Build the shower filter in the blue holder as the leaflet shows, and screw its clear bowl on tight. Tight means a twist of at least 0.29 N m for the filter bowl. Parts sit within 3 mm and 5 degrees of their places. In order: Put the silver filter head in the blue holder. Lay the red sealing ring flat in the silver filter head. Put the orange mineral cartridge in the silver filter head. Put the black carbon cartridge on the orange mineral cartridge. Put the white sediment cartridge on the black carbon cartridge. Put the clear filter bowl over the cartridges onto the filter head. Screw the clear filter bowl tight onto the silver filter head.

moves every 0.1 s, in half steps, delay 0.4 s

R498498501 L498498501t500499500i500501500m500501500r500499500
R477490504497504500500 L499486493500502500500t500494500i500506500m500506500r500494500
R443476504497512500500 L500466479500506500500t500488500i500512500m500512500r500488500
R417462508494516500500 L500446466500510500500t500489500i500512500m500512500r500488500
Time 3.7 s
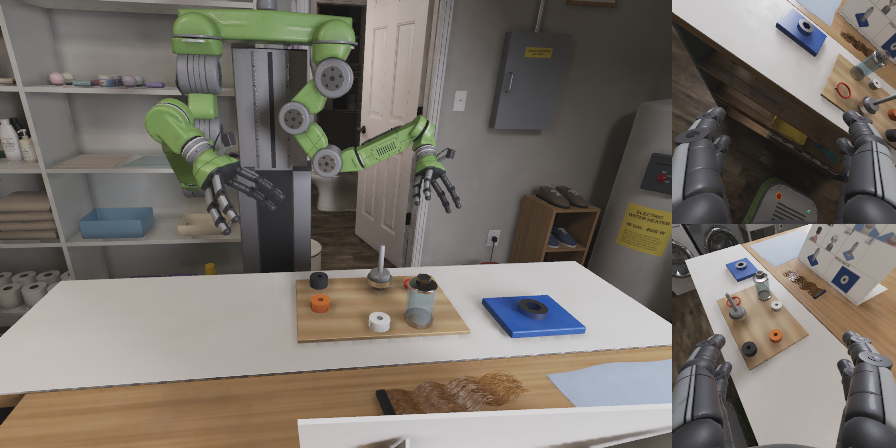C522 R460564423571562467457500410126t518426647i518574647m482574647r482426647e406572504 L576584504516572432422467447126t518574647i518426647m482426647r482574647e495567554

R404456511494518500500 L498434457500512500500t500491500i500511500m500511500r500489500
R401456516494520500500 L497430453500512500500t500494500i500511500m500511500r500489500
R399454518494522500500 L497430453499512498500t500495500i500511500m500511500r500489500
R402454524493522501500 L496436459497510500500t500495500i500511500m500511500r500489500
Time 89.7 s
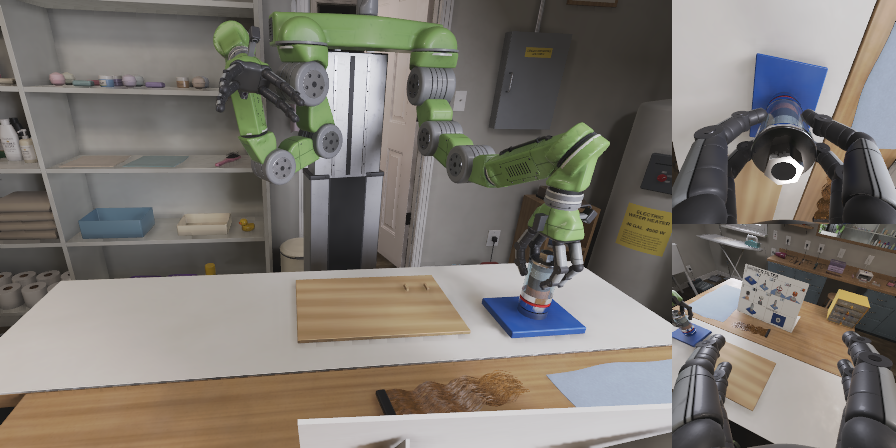C522 R464514435537545419413485453126t518426647i518574647m482574647r482426647e457559501 L605591412500600500508500400037t519527646i518473646m482473646r482527646e587551483

Lt500501500i500499500m500499500r500501500
Lt500501500i500499500m500499500r500501500
Lt500502500i500498500m500498500r500502500
L500498503500498500500t500502500i500498500m500498500r500502500
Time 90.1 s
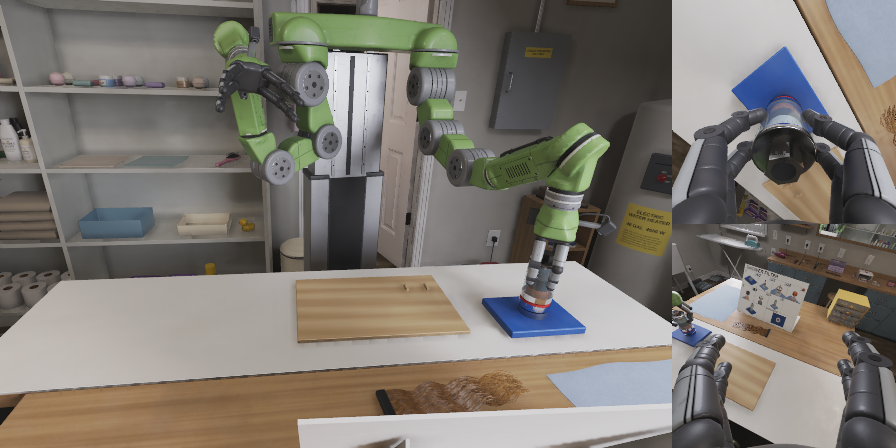C522 R464514435537545419413485453126t518426647i518574647m482574647r482426647e457559501 L605591412500600501441500420039t519527646i518472646m482473646r482527646e587553483

Lt500506500i500495500m500495500r500506500
Li500494500m500495500
Li500496500
L500498503498492501500
L500498503500454500500
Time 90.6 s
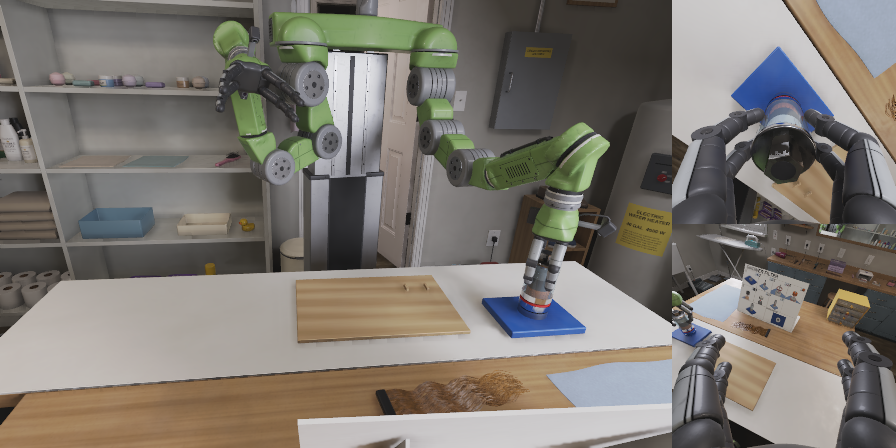C522 R464514435537545419413485453126t518426647i518574647m482574647r482426647e457559501 L605591412500600501441501419045t519531646i518469646m482470646r482530646e587553483

L501500504500412500500
L500500503499392498500
L500498503499388498500m500499501
L500498503500386500500
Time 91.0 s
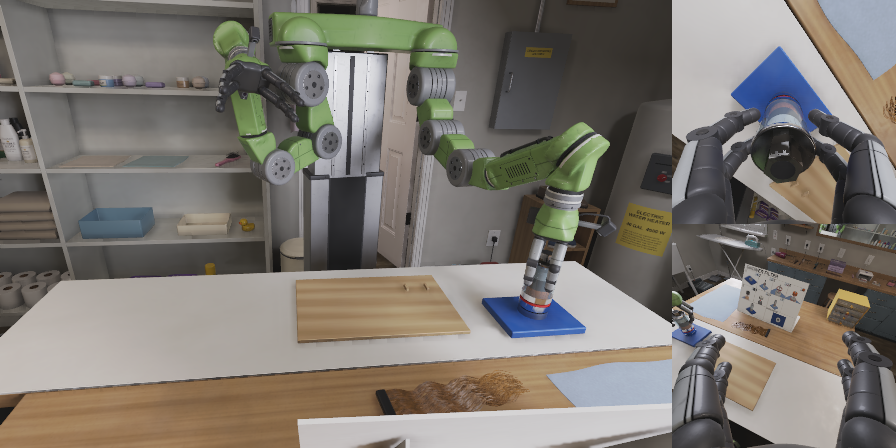C522 R464514435537545419413485452126t518426647i518574647m482574647r482426647e457559501 L605591412500600500452500412053t519534646i518466646m482466646r482534646e587552483

L500498503500386500500
L500498503502388499500
L500498503502388499500
L501498502499386498500e500486500
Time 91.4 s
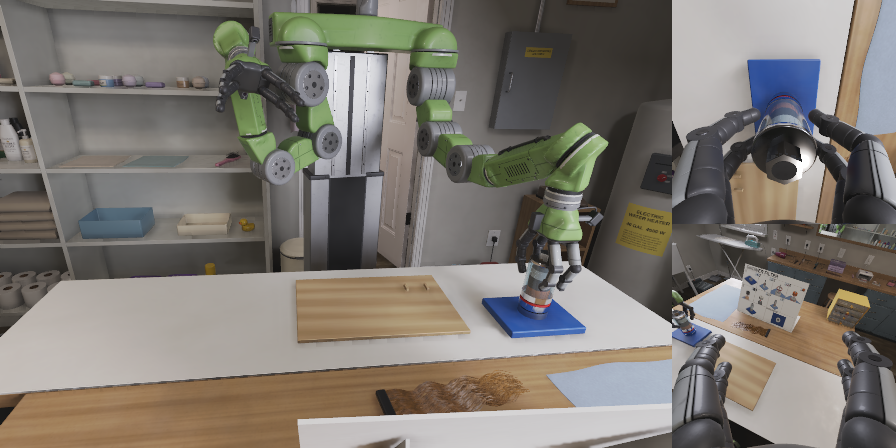C522 R464514435537545419413485453126t518426647i518574647m482574647r482426647e457559501 L605591412500600500530500405053t519534646i518466646m482465647r482534646e587550484

L501498502499386498500
L500498503500388500500
L500500503500388500500
L500498503500386500500
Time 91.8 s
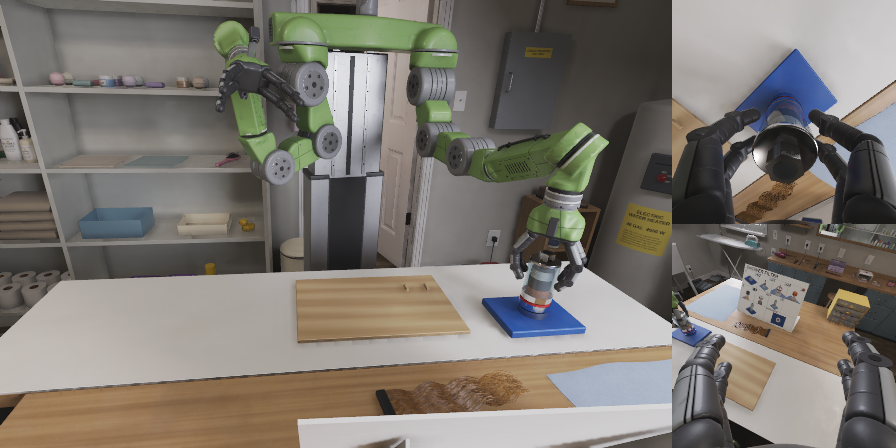C522 R464514435537545419413485453126t518426647i518574647m482574647r482426647e457559501 L605591412501600501590500457053t519534646i518466646m482465647r482534646e586546485

L500498503500386500500e500484500
L500498503500388497500
L501500502500388497500
L500498503500386500500
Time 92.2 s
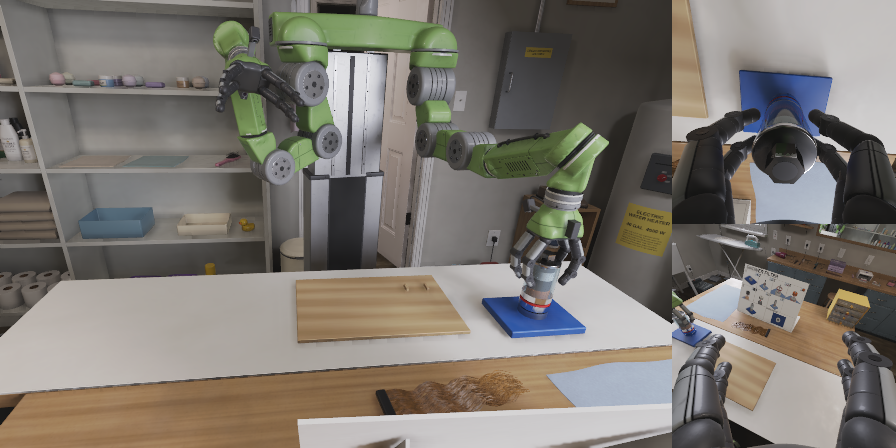C522 R464514435537545419413485453126t518426647i518574647m482574647r482426647e457559501 L605591412500600501593499538053t519534646i518466646m482465647r482534646e586541485

L500498503500388500500
L501498504499388498500e502492499
L500498503499388498500e500500500
L500498503499386498500e502502499
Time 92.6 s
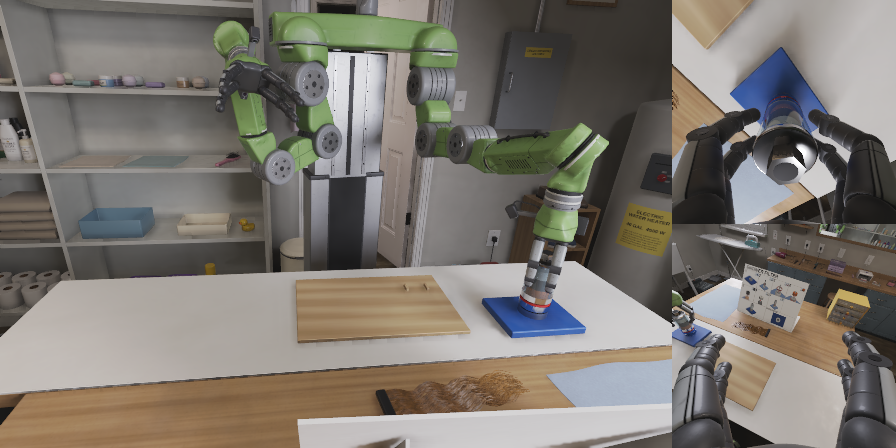C522 R464514435537545419413485453126t518426647i518574647m482574647r482426647e457559501 L605591412500600502535498593053t519534646i518466646m482465647r482534646e586537486

L501498502500386500500e502498499
L500500503500388500500e502502499
L500498503499388498500t500498501i500502501m500503500r500498501e500500500
L500498503499386498500t500498500i500504500m500505499r500496500e500502500
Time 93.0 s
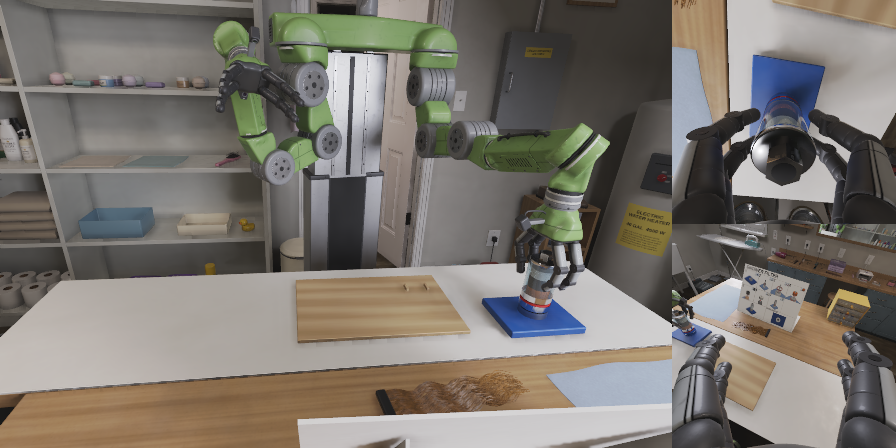C522 R464514435537545419413485452126t518426647i518574647m482574647r482426647e457559501 L605591412500600501447499585053t519534646i518466646m482465647r482534646e586536486

L500498503500394500500t500493499i500510498m500511498r500490498e502500499
L501500502500434500500t500496500i500504500m500504500r500496500
L503500503497482500500t500496500i500504500m500504500r500496500
L503500503497542500500t500497501i500497501m500498501r500501501
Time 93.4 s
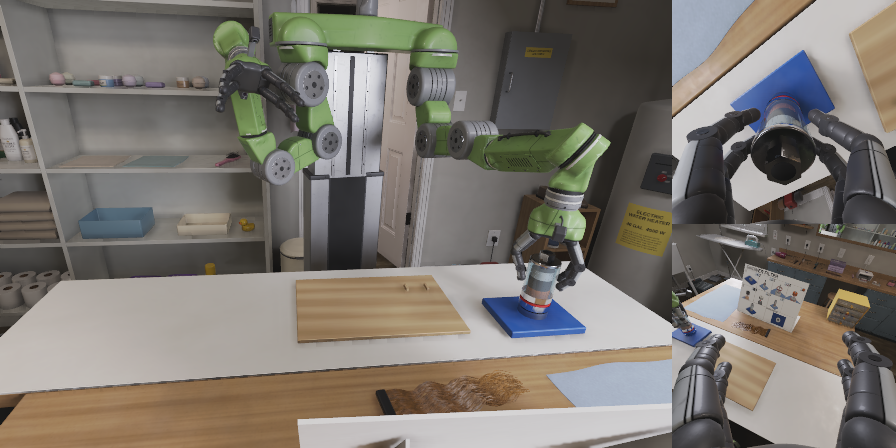C522 R464514435537545419413485452126t518426647i518574647m482574647r482426647e457559501 L605591412500600501404499529050t519533647i518467647m482467647r482533647e586536486

L500500503500588500500t500499500i500503500m500503500r500497500
L500498503500610500500t500494498i500511497m500511497r500489497
L501498502500616500500t499489496i500519494m500520494r500481494
L501498502500616500500t499488496i500520494m500520494r500480494
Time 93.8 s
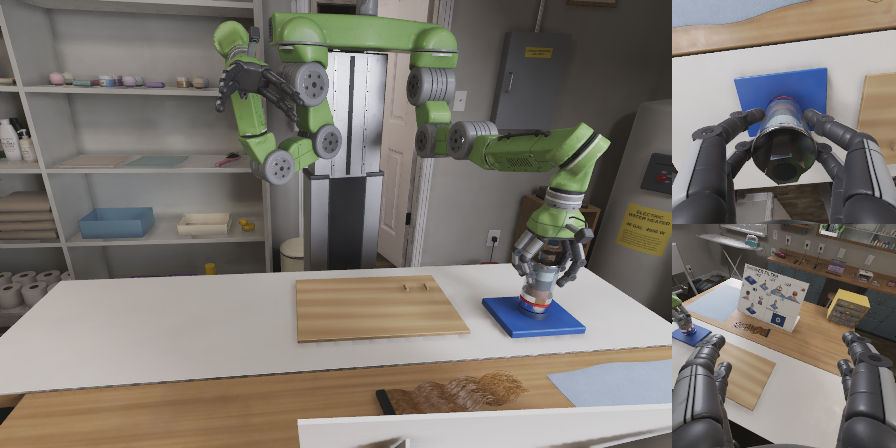C522 R464514435537545419413485453126t518426647i518574647m482574647r482426647e457559501 L605591412499600500402499521041t519528646i518470646m482471647r482529647e586537487

L500498503500614500500r500480494
L500498503500614500500i500518495
L500498503500614500500
L500498503500614500500
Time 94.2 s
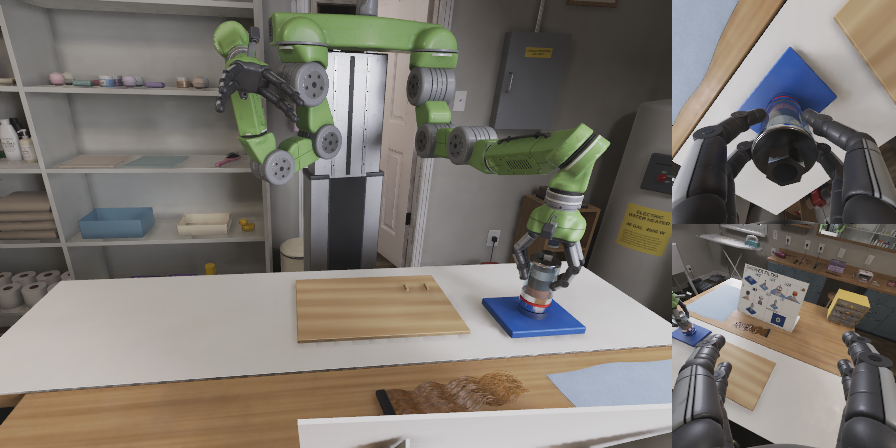C522 R464514435537545419413485452126t518426647i518574647m482574647r482426647e457559501 L605591412500600501441499581038t519527646i518473646m482473646r482528646e586540486

L500498503500614500500
L500498503500614500500
L500498503500614500500
L500496503501614502500
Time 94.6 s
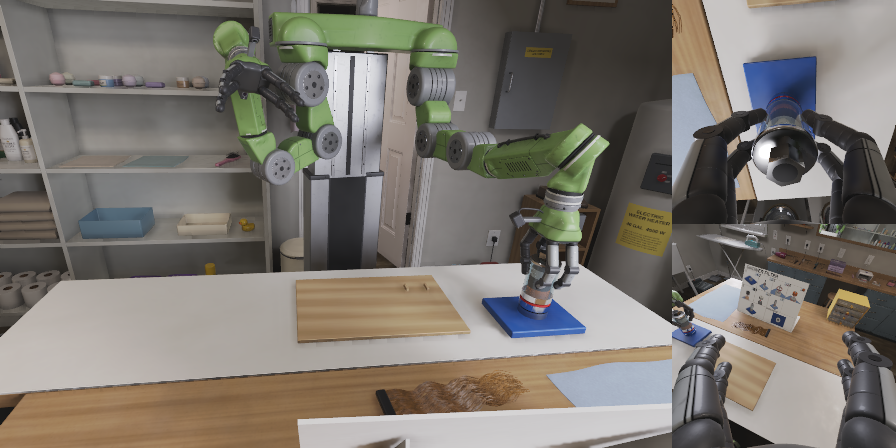C522 R464514435537545419413485453126t518426647i518574647m482574647r482426647e457559501 L605591412500600501519499598038t519527646i518473646m482474646r482527646e586544485

L500496503500614500500
L501498502500614500500
L500498503500614500500
L500498503500614500500
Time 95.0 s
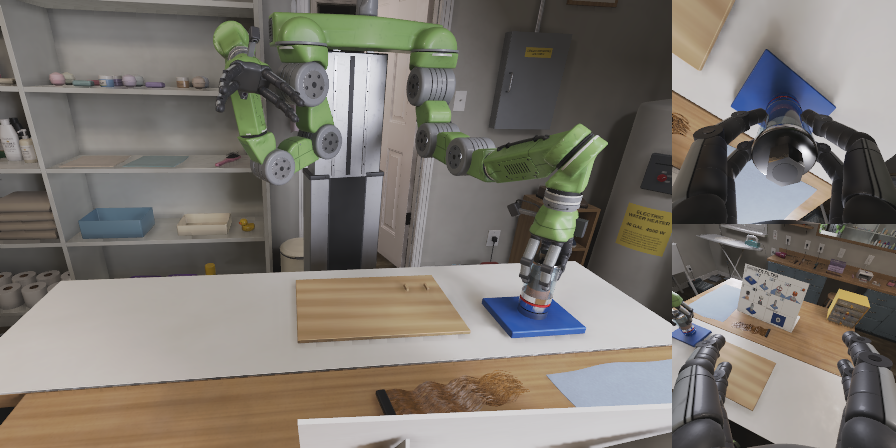C522 R464514435537545419413485452126t518426647i518574647m482574647r482426647e457559501 L605591412500600501585499552038t519527646i518473646m482473646r482527646e586547485

L500498503500614500500
L500498503500614500500
L500498503500614500500
L500498503500614500500
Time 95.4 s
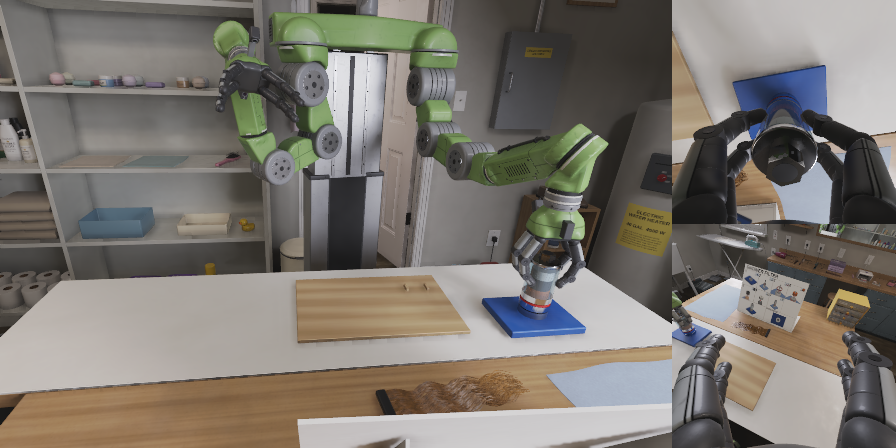C522 R464514435537545419413485453126t518426647i518574647m482574647r482426647e457559501 L605591412501600500596499472038t519527646i518473646m482474646r482527646e587550484

L500498503500614500500
L500498503500614500500
L500498503500614500500
L500498503500616500500
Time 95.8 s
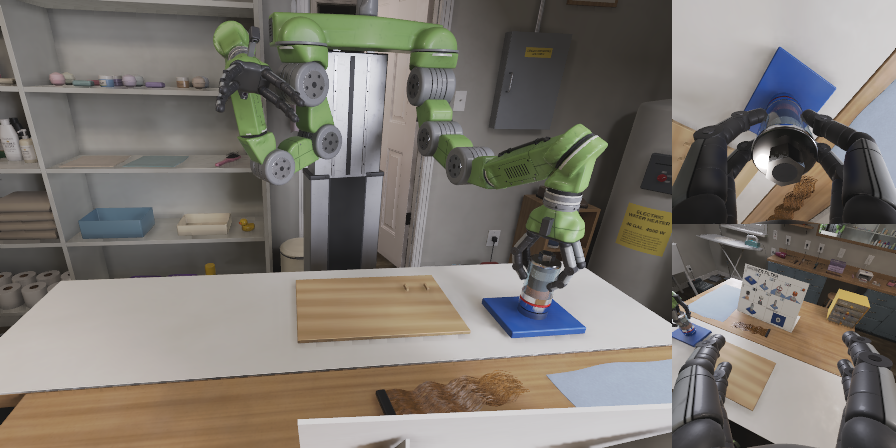C522 R464514435537545419413485452126t518426647i518574647m482574647r482426647e457559501 L605591412500600500545500411038t519527646i518473646m482474646r482527646e587552484

L500498503500608500500t500491498i500514497m500514496r500485496
L500496503500566500500t500497499i500505499m500505499r500495499
Lt500501500i500499500m500499500r500501500
Lt500501500i500499500m500499500r500501500
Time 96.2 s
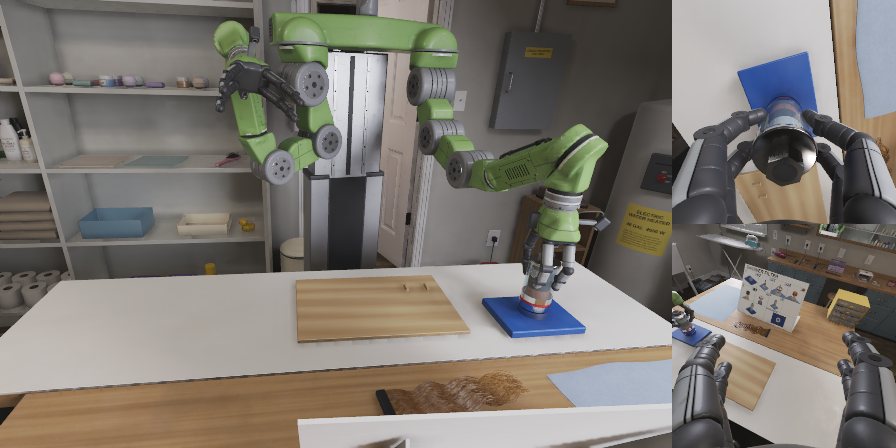C522 R464514435537545419413485453126t518426647i518574647m482574647r482426647e457559501 L605591412500600500464500407037t519527646i518473646m482474646r482527646e587554483

Lt500502500i500498500m500498500r500502500
Lt500502500i500498500m500498500r500502500
Lt500505500i500495500m500494500r500505500
Lt500505500i500495500m500494500
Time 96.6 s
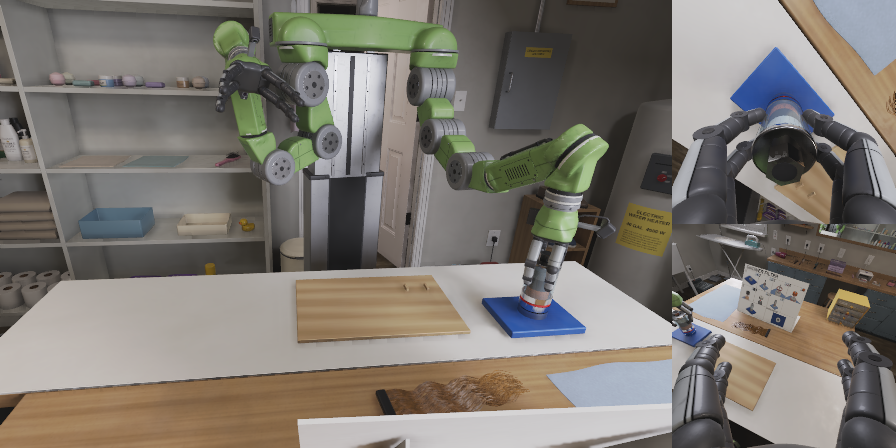C522 R464514435537545419413485453126t518426647i518574647m482574647r482426647e457559501 L605591412500600500439500421042t519529646i518470646m482471646r482530646e587555483

hold
L500500503498492501500
L500500503498456501500t500501501
L501498504500418500500
L501498504500398500500
L500498503500394500500
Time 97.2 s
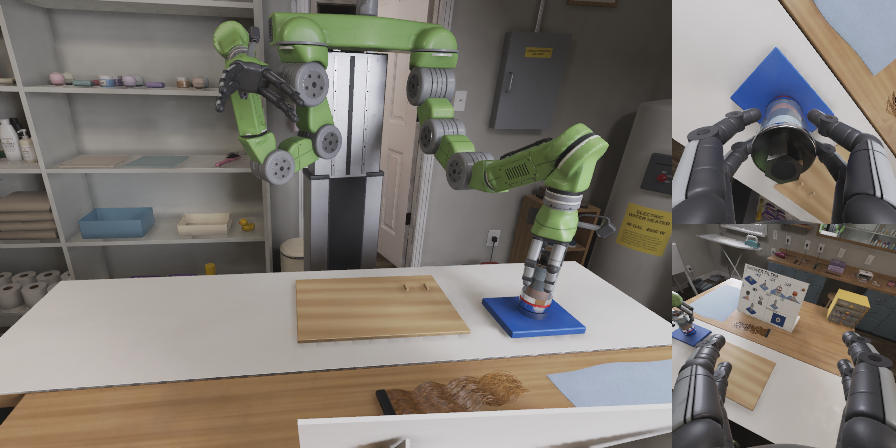C522 R464514435537545419413485453126t518426647i518574647m482574647r482426647e457559501 L605591412500600500439500421052t519534646i518466646m482465646r482534646e587555483

L500498503500394500500
L501498502500394500500
L501500502500394500500
L500498503500394500500
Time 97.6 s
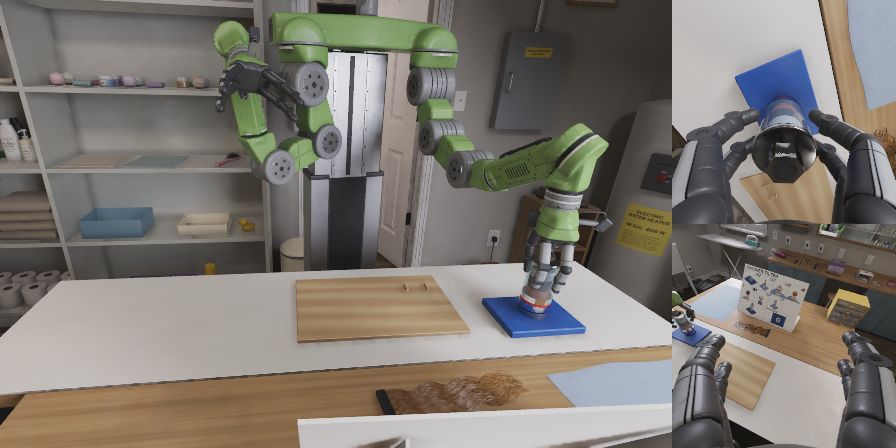C522 R464514435537545419413485452126t518426647i518574647m482574647r482426647e457559501 L605591412500600499493499400053t519535647i518465646m482465646r482534646e587553484

L500498503500394500500
L500498503500394500500
L500500503500394500500
L500498503500394500500
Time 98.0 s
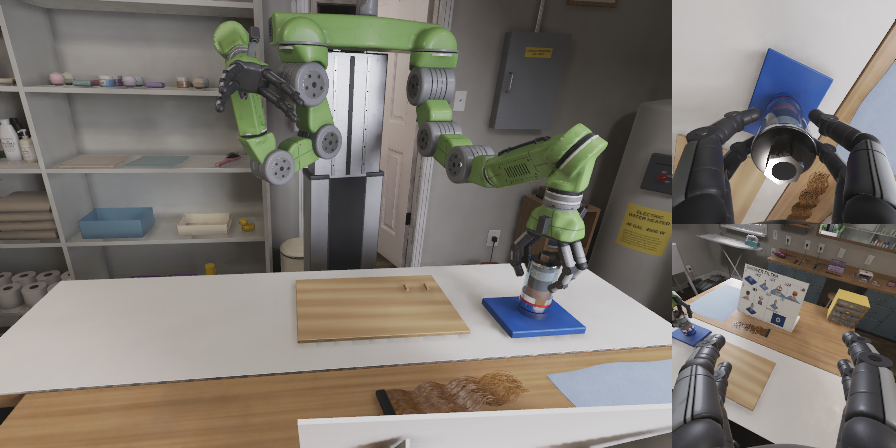C522 R464514435537545419413485453126t518426647i518574647m482574647r482426647e457559501 L605591412500600499565499424053t519535647i518465646m482465646r482534646e587550484

L500498503500394500500
L500498503500394500500e498486501
L500498503498394501500
L501498502500394500500
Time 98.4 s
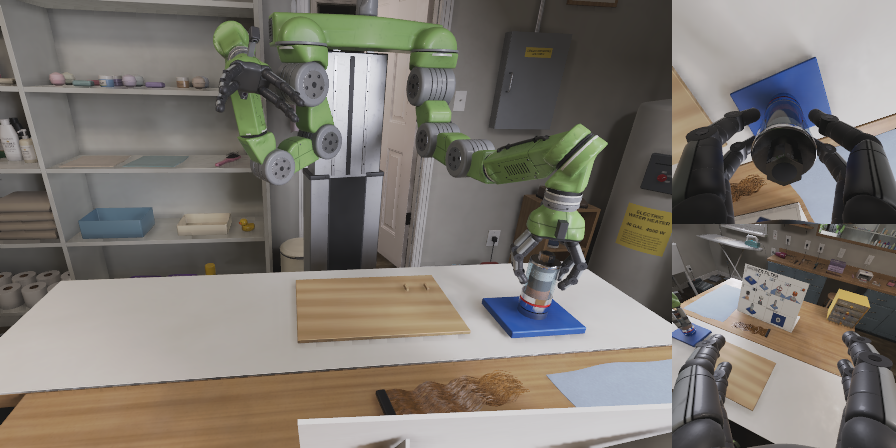C522 R464514435537545419413485453126t518426647i518574647m482574647r482426647e457559501 L605591412501600500600499500053t519535647i518465646m482465646r482534646e586546485

L501500502500394500500
L500498503499394498500
L500498503500394500500e500488503
L500498503500394500500
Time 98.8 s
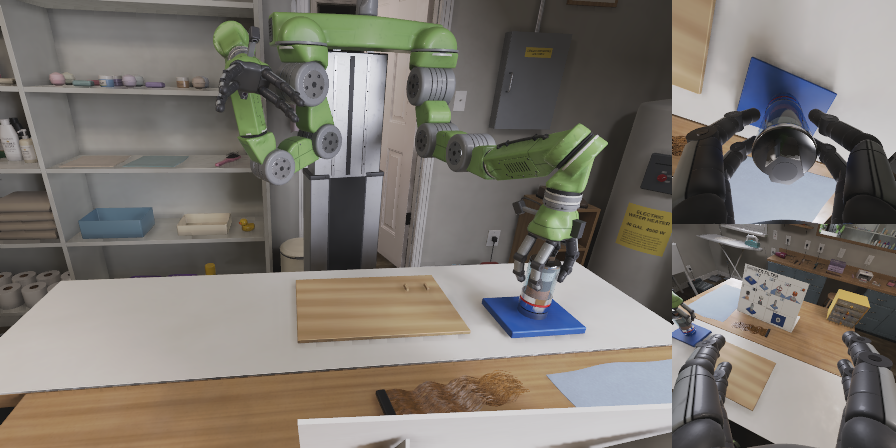C522 R464514435537545419413485453126t518426647i518574647m482574647r482426647e457559501 L605591412500600500578500563053t519535647i518465646m482465646r482534646e586542486

L501498502498394501500
L500498503498394501500t500497500i500502501m500502501r500498501
L500498503500392500500i500504500m500504500r500496500e500490500
L500498503500400500500t500493499i500510499m500510499r500490499
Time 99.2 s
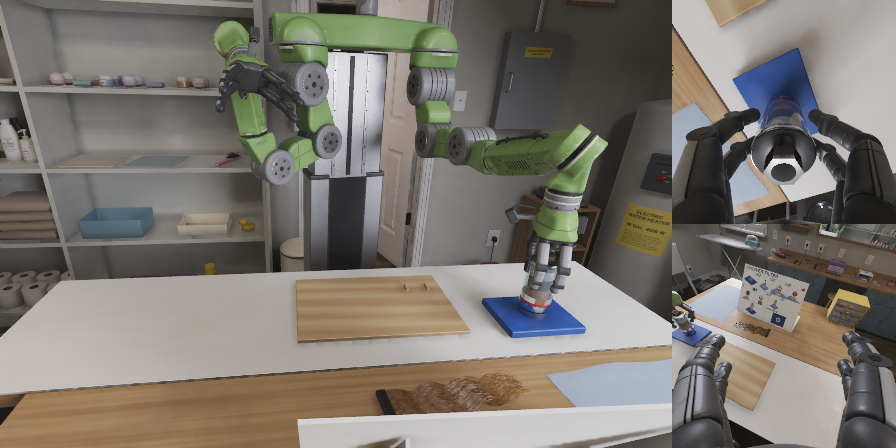C522 R464514435537545419413485452126t518426647i518574647m482574647r482426647e457559501 L605591412500600501512499599053t519535647i518465646m482465646r482534646e586539486

L501498502500438500500t500496500i500504500m500504500r500496500
L501498502500484500500t500495500i500504500m500504500r500496500
L501500502500542500500t500498500i500503500m500503500
L500500503500588500500t500493498i500512497m500511497r500488497
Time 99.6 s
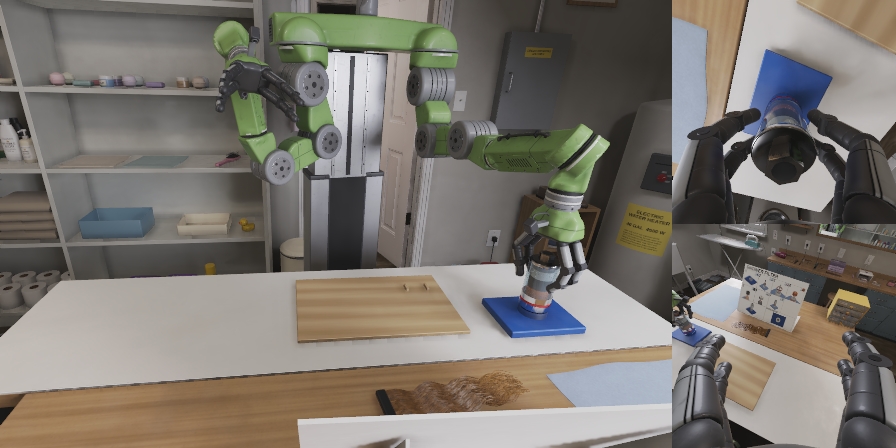C522 R464514435537545419413485452126t518426647i518574647m482574647r482426647e457559501 L605591412500600501439499579048t519532647i518468647m482467647r482532646e586536486

L500500503500610500500t499488497i500519495m500519495r500481495
L500500503500612500500t499487496i500520494m500520494r500479494
L500498503500612500500
L500498503500612500500
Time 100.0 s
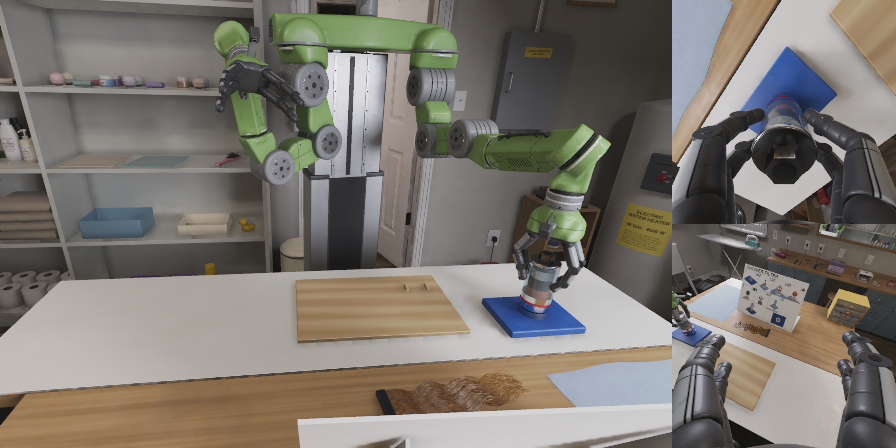C522 R464514435537545419413485452126t518426647i518574647m482574647r482426647e457559501 L605591412500600501441499581041t519528647i518471647m482471647r482530647e586536486

L501498502498612501500
L501498502498612501500
L500498503500612500500
L500498503500612500500
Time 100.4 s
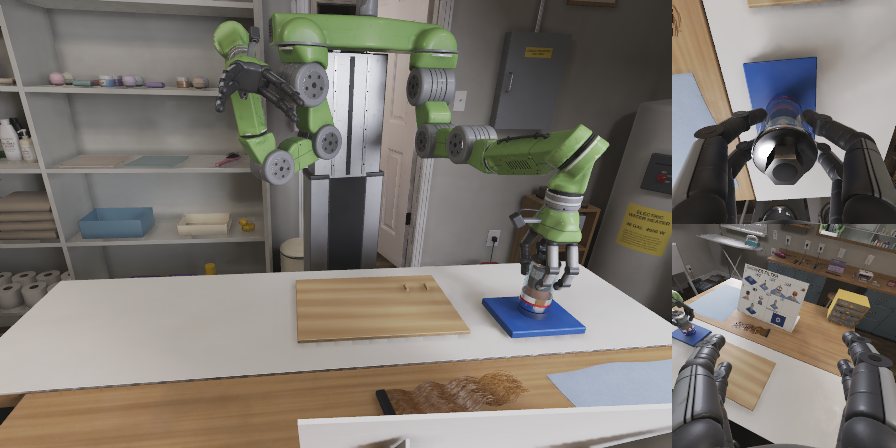C522 R464514435537545419413485452126t518426647i518574647m482574647r482426647e457559501 L605591412500600501518499598038t519527646i518473646m482472646r482527646e586540486

L501498502500612500500
L501498502500612500500
L500498503500612500500
L500498503500612500500
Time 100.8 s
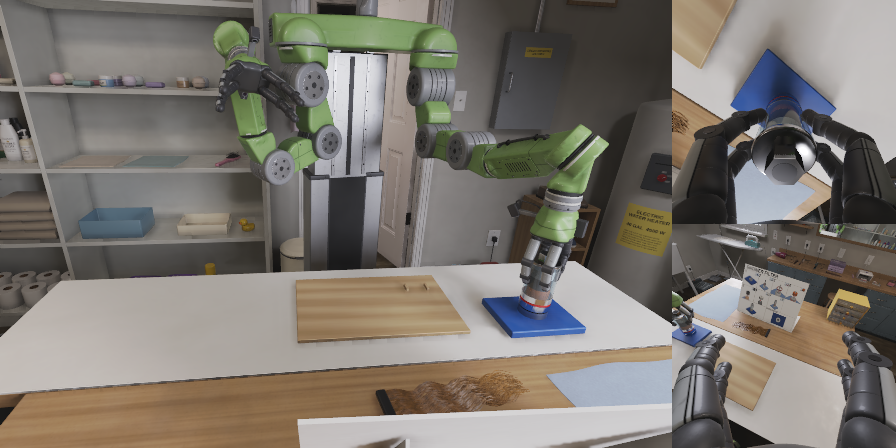C522 R464514435537545419413485453126t518426647i518574647m482574647r482426647e457559501 L605591412500600500589500545038t519527646i518473646m482472646r482527646e586544485

L500498503500612500500
L500498503500612500500
L500498503498612501500
L500498503498610501500
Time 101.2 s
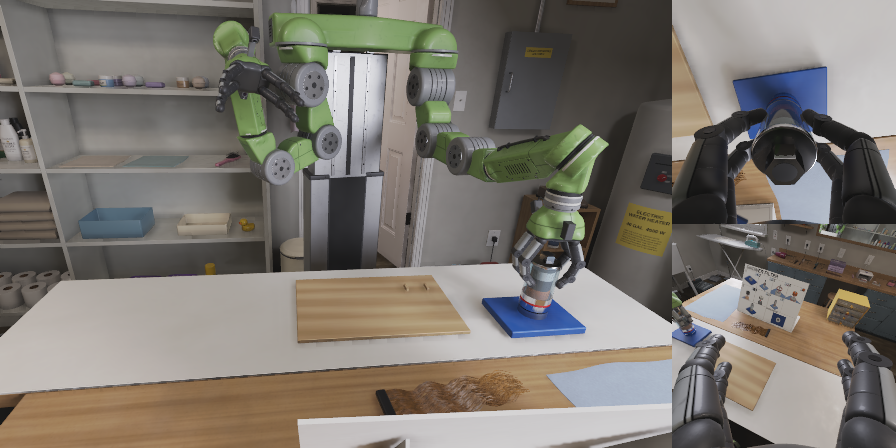C522 R464514435537545419413485452126t518426647i518574647m482574647r482426647e457559501 L605592412500600500597500476038t519527646i518473646m482472646r482527646e586547485

L500498503500600500500
L500498503500586500500
L500498503500572500500
L500498503500556500500
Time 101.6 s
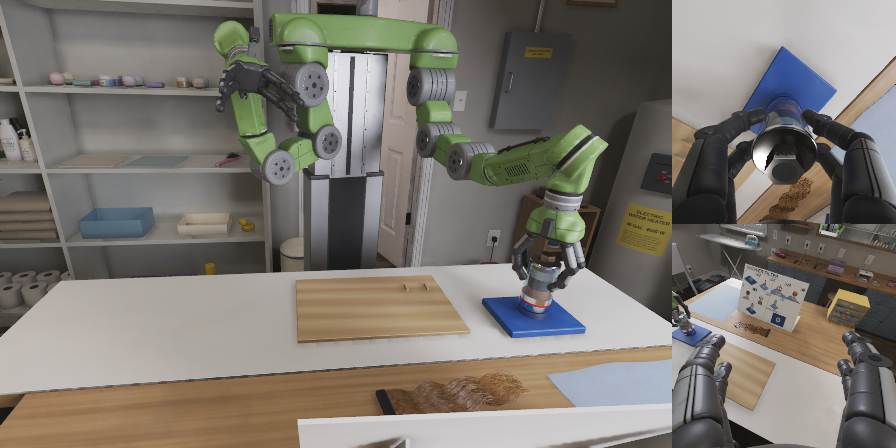C522 R464514435537545419413485452126t518426647i518574647m482574647r482426647e457559501 L605592412500600500549500413038t519527646i518473646m482472646r482527646e587550484

L500498503500542500500
L500498503500530500500
L500498503500516500500
hold
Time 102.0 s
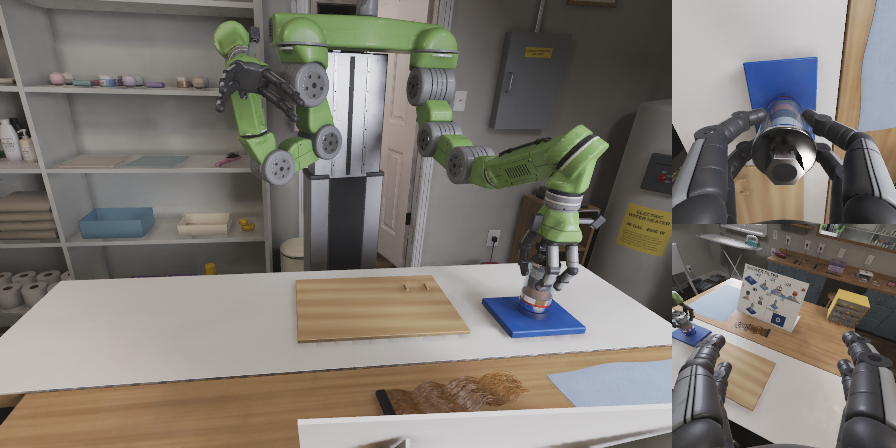C522 R464514435537545419413485452126t518426647i518574647m482574647r482426647e457559501 L605592412500600500492500400038t519527646i518473646m482472646r482527646e587552484

hold
L500498503500514500500
L500498503500526500500
L500498503500532500500
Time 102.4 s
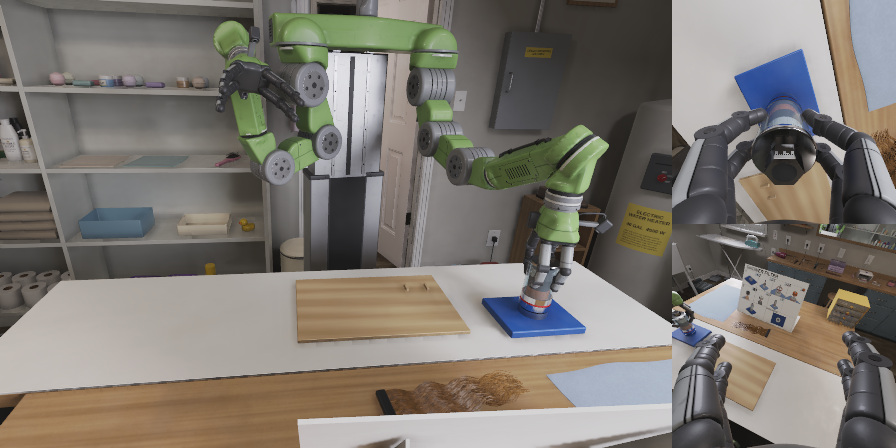C522 R464514435537545419413485453126t518426647i518574647m482574647r482426647e457559501 L605592412500600500474500403038t519527646i518473646m482472646r482527646e587552484

L500498503500532500500
L500498503500532500500
L500498503500530500500
L500498503500520500500
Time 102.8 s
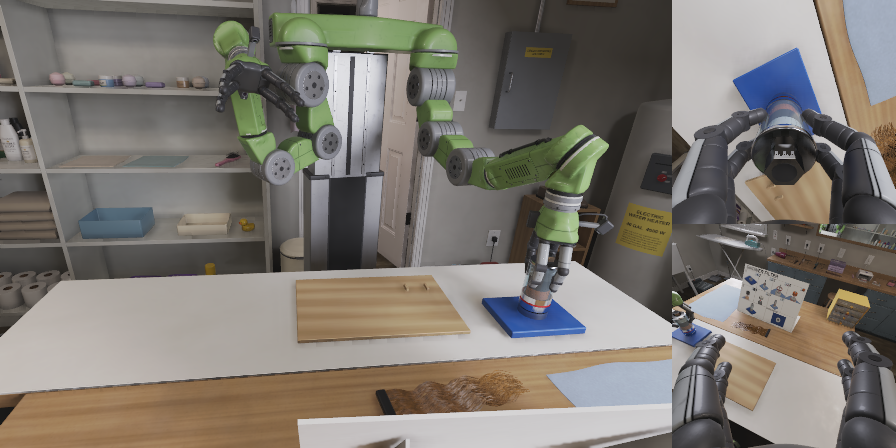C522 R464514435537545419413485453126t518426647i518574647m482574647r482426647e457559501 L605592412500600500463500407038t519527646i518473646m482472646r482527646e587553483

hold
hold
Lt500491497i500514496m500514496r500485496
L500498503500498500500t500497499i500505499m500505499r500495499
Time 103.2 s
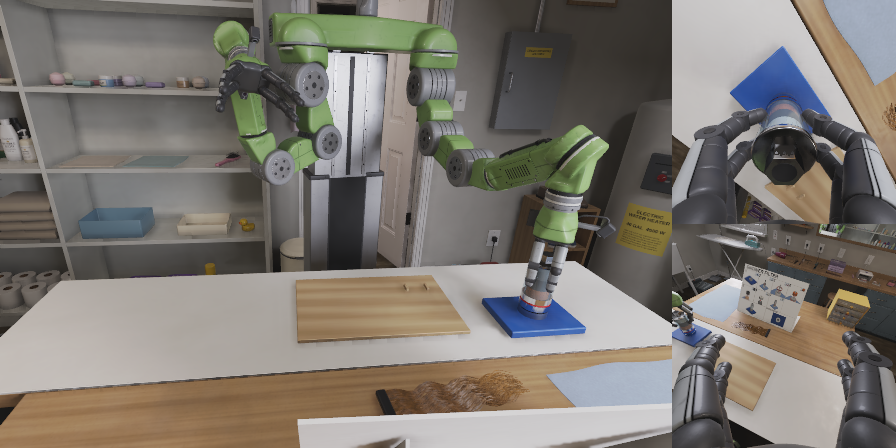C522 R464514435537545419413485453126t518426647i518574647m482574647r482426647e457559501 L605592412500600500444500417038t519527646i518473646m482472646r482527646e587553483

Lt500501500i500499500m500499500r500501500
Lt500501500i500499500m500499500r500501500
Lt500502500i500498500m500498500r500502500
Lt500502500i500498500m500498500r500502500
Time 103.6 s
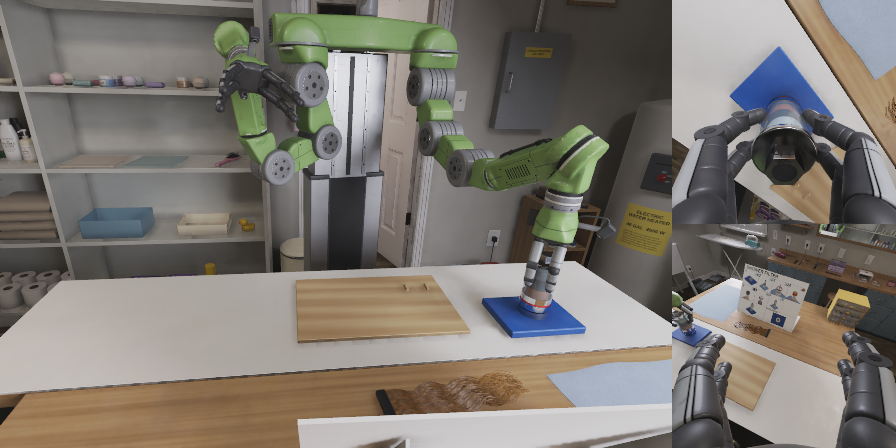C522 R464514435537545419413485452126t518426647i518574647m482574647r482426647e457559501 L605592412500600500443500418039t519527646i518472646m482472646r482528646e587553483

Lt499506500i500494500m500495500r500505500e502512499
Lt499506500i500494500m500494500r500506500
Lm500496500r500504500
L501498504500492500500i500498500
L501498504500456500500
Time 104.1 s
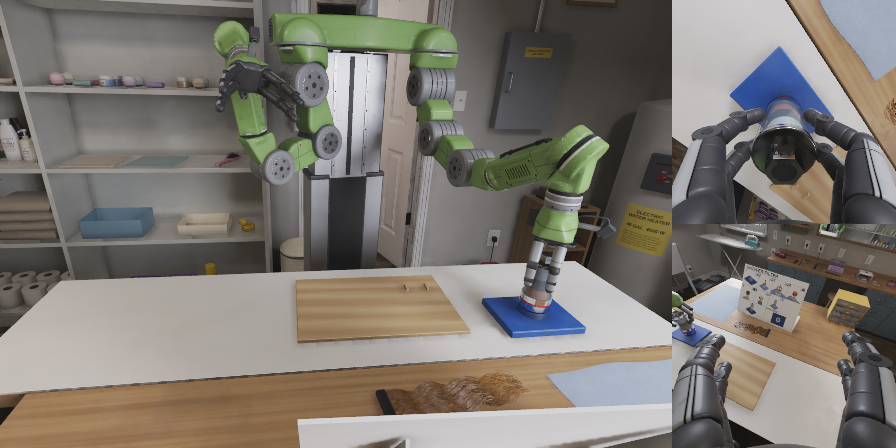C522 R464514435537545419413485453126t518426647i518574647m482574647r482426647e457559501 L605592412500600500443500418044t519530646i518470646m482469646r482530646e587553483

L500498503500418500500e498496501
L501498502500396500500
L501498502500394500500
L500498503500394500500
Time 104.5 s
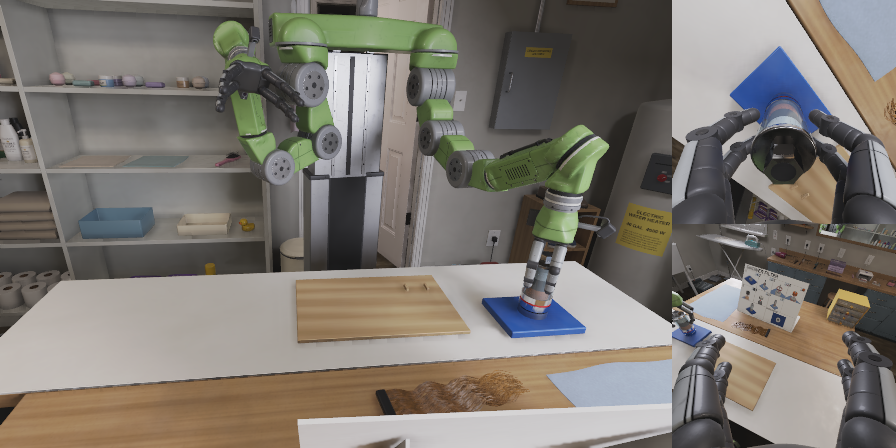C522 R464514435537545419413485452126t518426647i518574647m482574647r482426647e457559501 L605592412500600500448500415054t518535646i518465646m482465646r482535646e587553483

L500500503500394500500t500498500i500502500m500502500r500498500
L500498503500394500500i500503500m500503500r500497500e497490503
L500498503500400500500t500494500i500509499m500509499r500491499
L500498503500436500500t500497500i500504500m500504500r500496500
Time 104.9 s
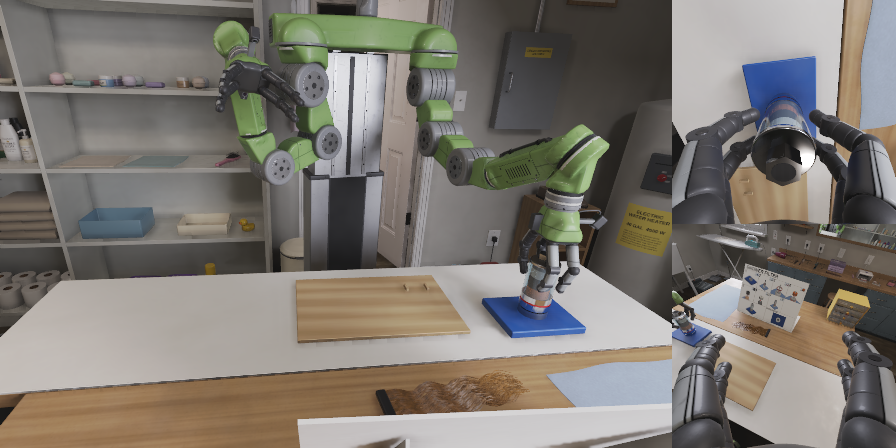C522 R464514435537545419413485452126t518426647i518574647m482574647r482426647e457559501 L606592412500600500518500402054t518535646i518465646m482465646r482535646e587551484

L500498503500480500500t500496500i500504500m500504500r500496500
L501498502500512500500t500496501i500504501m500499501r500501501
L501498502500528500500
L500498503500536500500t500500501i500501500m500501500r500499500
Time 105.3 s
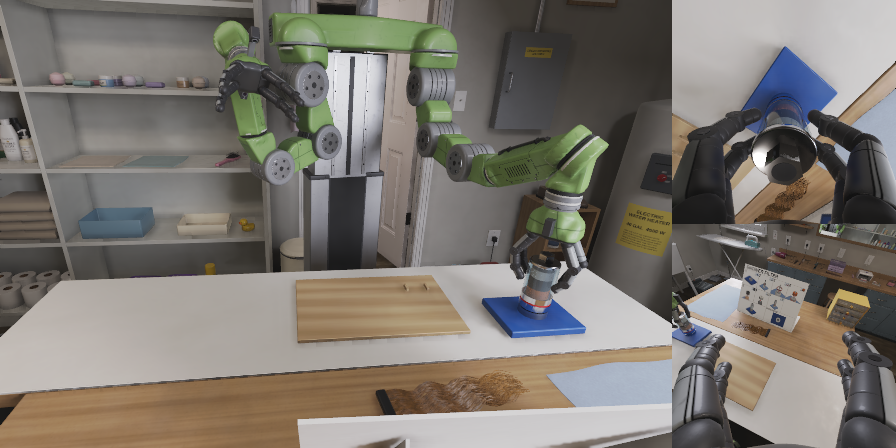C522 R464514435537545419413485453126t518426647i518574647m482574647r482426647e457559501 L605592412500600500579500438046t518532646i518470646m482470646r482530646e587549485

L500498503500538500500t500496498i500508497m500509498r500491498
L498498501500536500500t500490497i500516495m500517496r500483496
L501498502500534500500t500487495i500520493m500520494r500479494
L500498503499522498500t500488496m500518495
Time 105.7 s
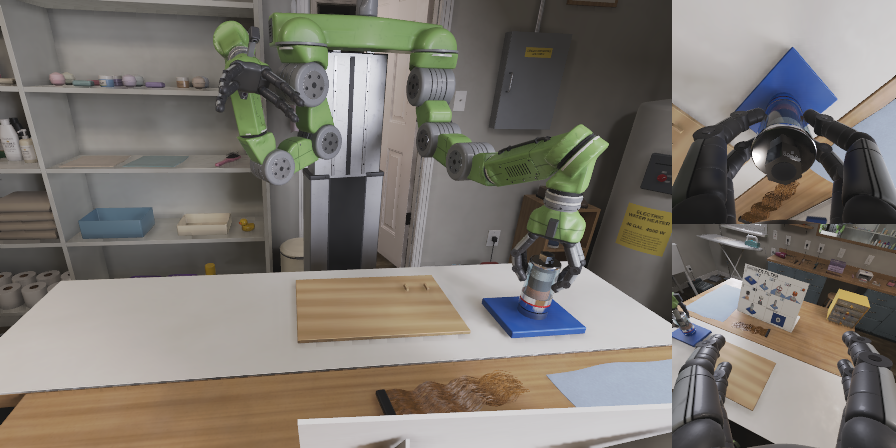C522 R464514435537545419413485453126t518426647i518574647m482574647r482426647e457559501 L606591412500600500573500431040t518528647i518472647m482469647r482530647e587550484

L500496503
hold
L501496502500502500500i500519494
hold
